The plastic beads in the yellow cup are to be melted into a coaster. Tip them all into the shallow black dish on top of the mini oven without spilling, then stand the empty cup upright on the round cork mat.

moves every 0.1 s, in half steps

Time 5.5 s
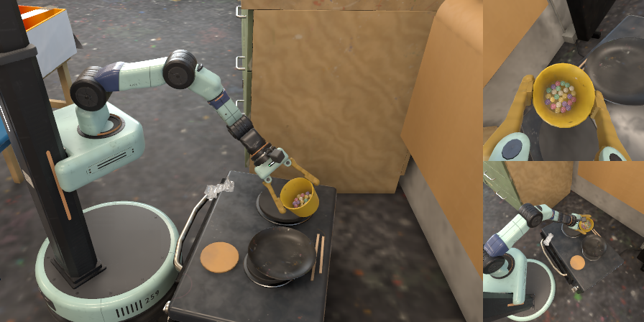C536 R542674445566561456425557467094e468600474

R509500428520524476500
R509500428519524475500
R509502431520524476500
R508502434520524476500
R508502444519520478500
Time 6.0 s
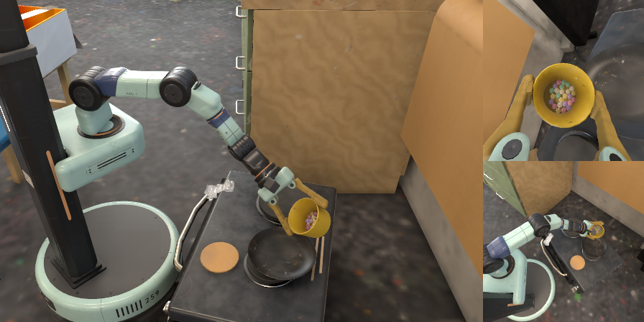C536 R544674426568555452435576495094e468606464

R505502458514516481500
R501502477508510490500
hold
hold
hold
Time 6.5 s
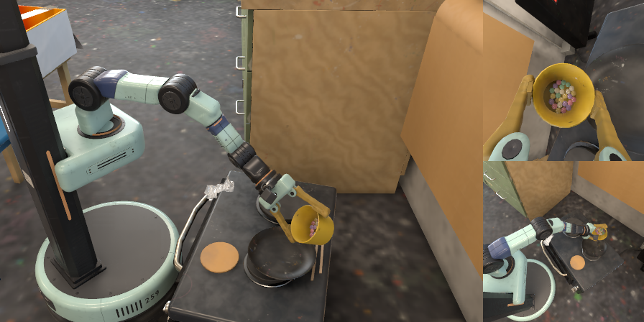C536 R545675422569553451440580503094e468609461

hold
hold
R499502498507508493500
R498504494516514484500
R497506492521518481500
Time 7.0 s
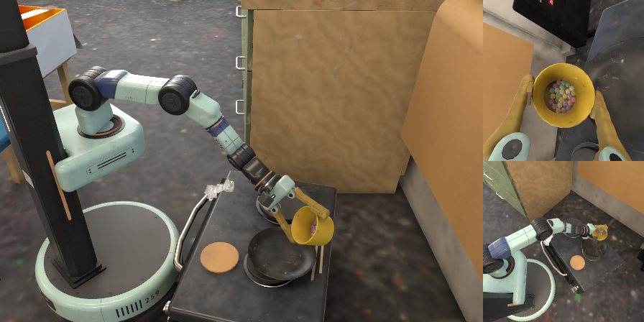C536 R544675421570552451447584513093e468610461

R494506492523522480500
R492504491523524477500
R492504491524522474500
R493502490522522475500
R492500491523522477500
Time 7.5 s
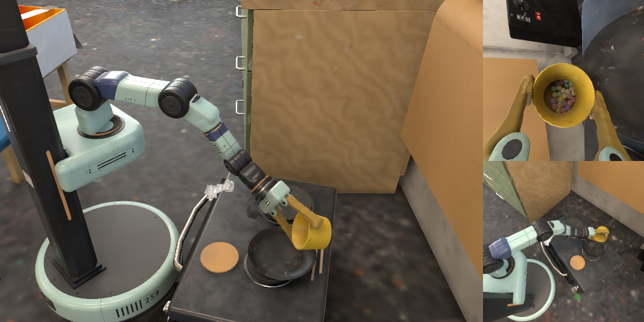C536 R542676419570548447473587542093e467611460

R492500491522520475500
R492502491520518476500
R490502492519518478500
R489502495517518476500
R491502494517518476500
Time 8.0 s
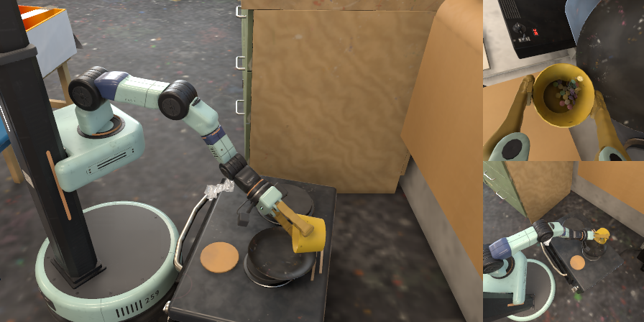C536 R540677417571542443498581558093e467612460

R491502494517516476500
R491502494516516477500
R489502495515516475500
R491502497515514475500
R489504498515514475500
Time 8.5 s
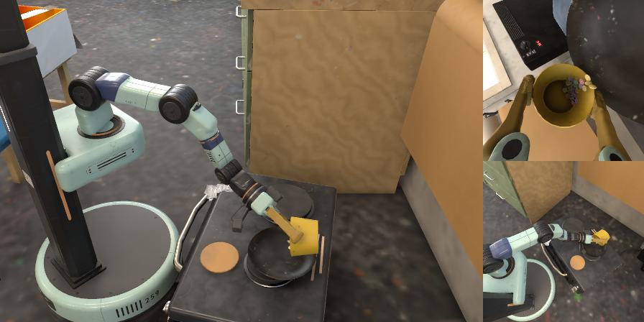C536 R538678416571535439524569568093e467615460

R491504497514514474500
R489504498512512472500
R489504498512512472500
R489506498511512473500
R492504498507510476500
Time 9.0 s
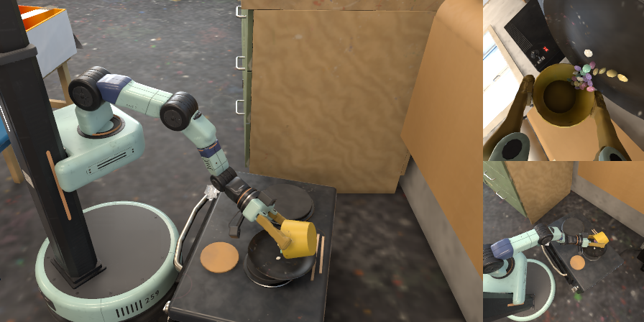C536 R535679415572524435547552571093e467620461

R493504500506508477500
R493502500506508477500
R491500501505506479500
R492496503504506478500
R494492502503506479500
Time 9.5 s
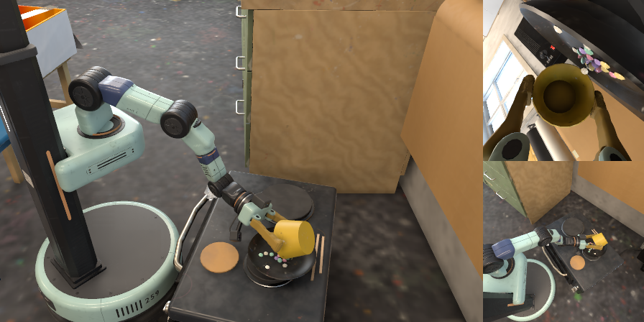C536 R533679416571513431561538570093e467626462

R494488502501506480500
R494486502500504483500
R496490501499502488500
hold
hold
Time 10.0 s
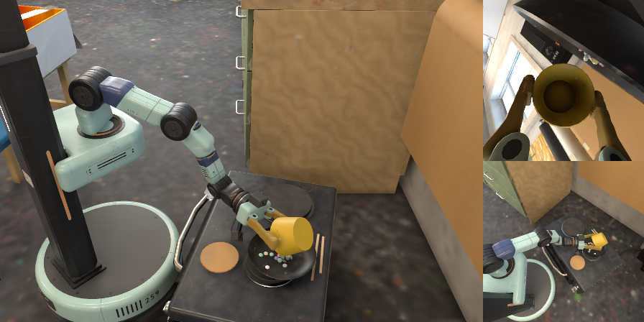C536 R532676416570505429566531568093e466629463

hold
R500498500499500503500
R501480502496498512500
R501466502491498526500
R500474500481496540500
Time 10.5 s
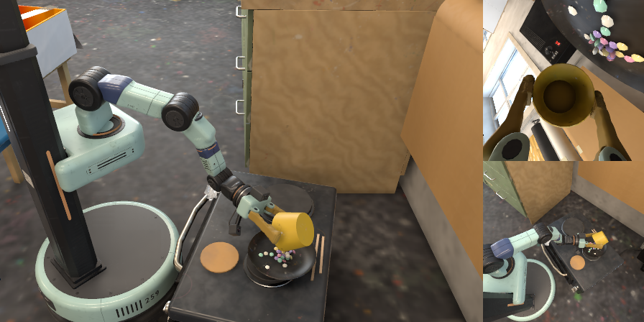C536 R532672416570511430561543567093e468622463

R500490500470492552500
R499500498458488565500
R500502500450482575500
R500502500448478579500
R498502501448476579500
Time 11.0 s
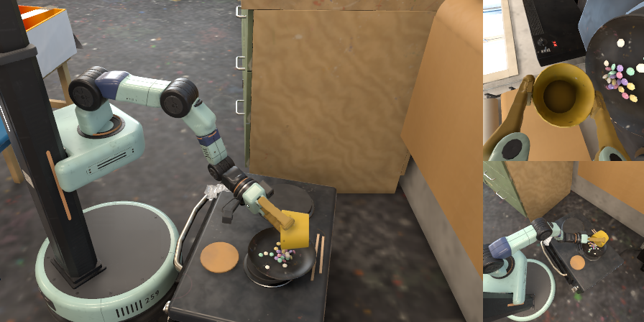C536 R532672416568527432508590543093e468612462

R498502501448472579500
R500502500448468579500
R500502500449464578500
R498502501451462577500
R498502501455462569500
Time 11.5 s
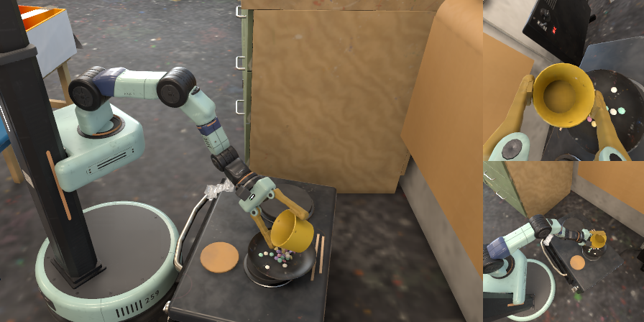C536 R531673416564543436438578491093e467605461

R497502502464466561500
R485500503475476549500
R469500504485484539500
R446504506489490534500
R427508506491494533500
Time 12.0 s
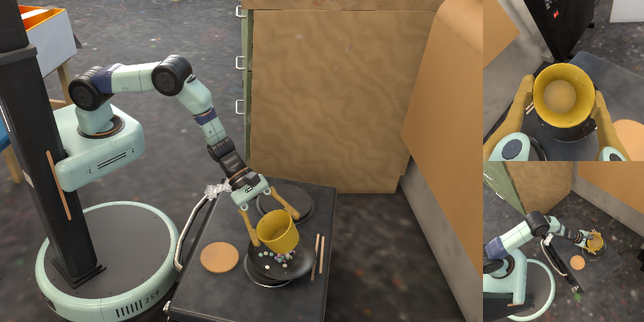C536 R523673417555556438417544466093e465598461

R412512509493496532500
R405514509494496531500
R405518509495496532500
R407524510497494534500
R419530509498492533500
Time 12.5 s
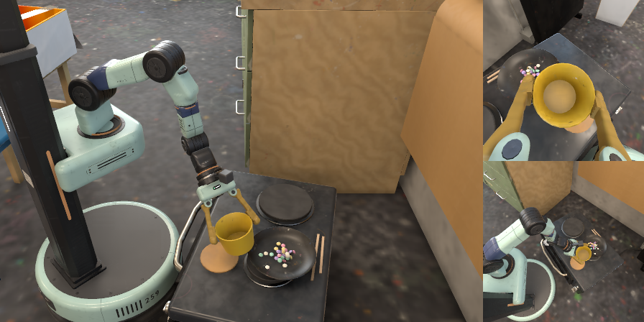C536 R499678420541567438410517459093e462590461

R434536506500488532500
R461534503499488527500
R482528502500490522500
R497516502501494512500
hold
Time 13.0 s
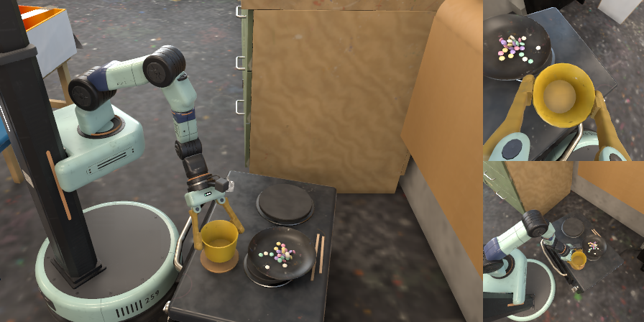C536 R492685421533574441413501451093e462592459

R500500500
hold
R499502498
R499512498
R499520498
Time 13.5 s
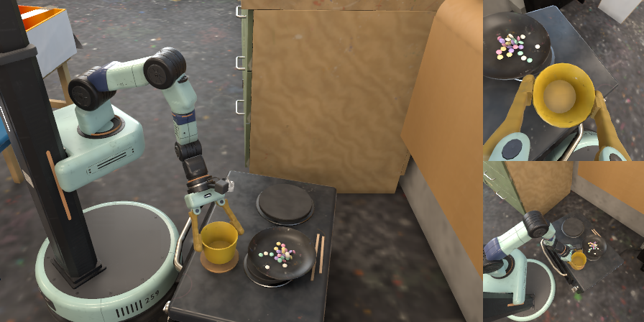C536 R491687420533574441413501452093e462593459

R500520500
R498516501499500503507
R500508500
R500504500500500500500
hold
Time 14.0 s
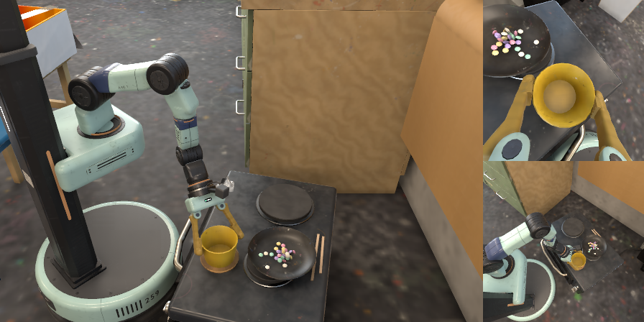C536 R491689420533574441412500452095e464596458

hold
hold
hold
hold
hold
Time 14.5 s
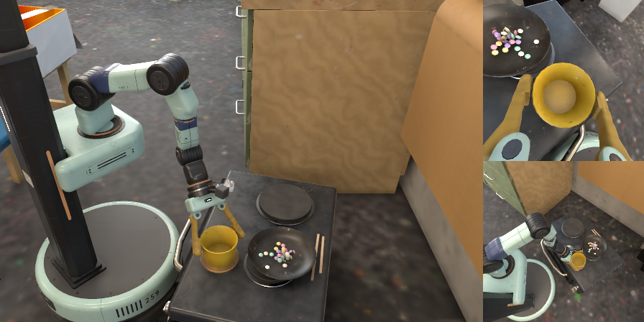C536 R491690420533574441412500452100e464596458

R496488508
R490474517
R483458528
R480444535
R482432537
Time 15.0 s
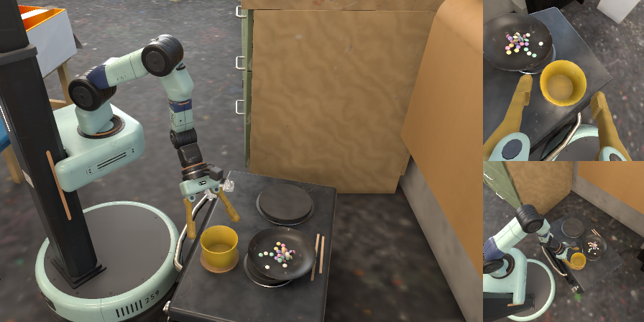C536 R488679427533574441413500451100e461587463

R484428533
R487438523
R490454514
R497476507
hold
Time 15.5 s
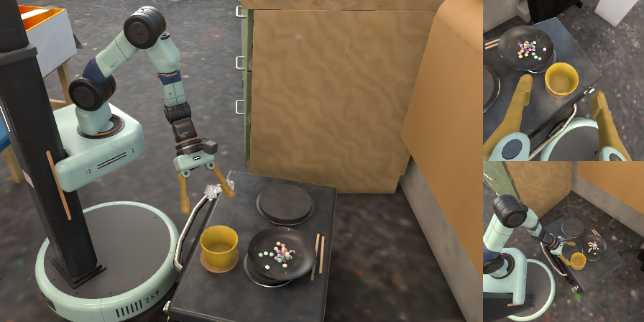C536 R485667432533574441412500452100e452574469

R500500500
hold
hold
hold
hold
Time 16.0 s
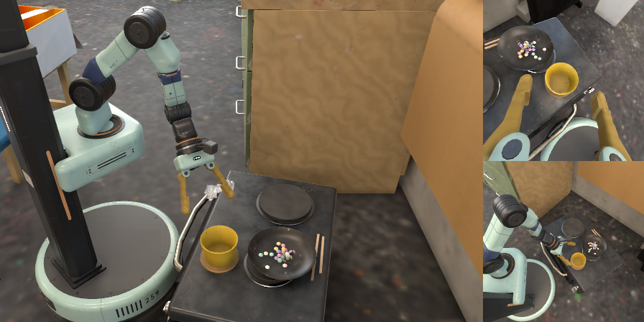C536 R485667432533574441412500452100e452574469

hold
hold
hold
hold
hold
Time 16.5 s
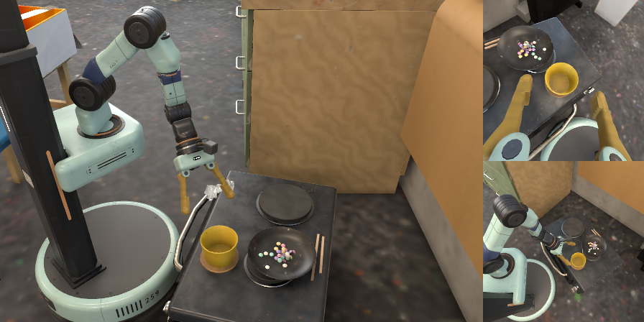C536 R485667432533574441412500452100e452574469

hold
hold
hold
hold
hold
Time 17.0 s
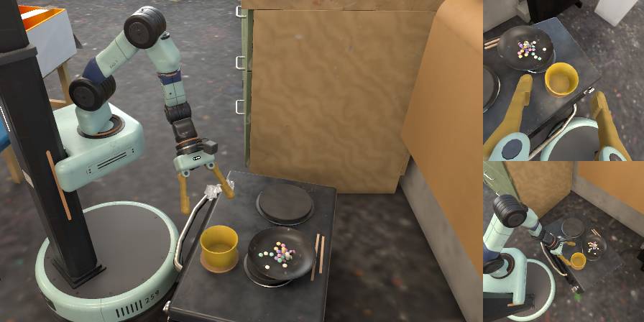C536 R485667432533574441412500452100e452574469

done
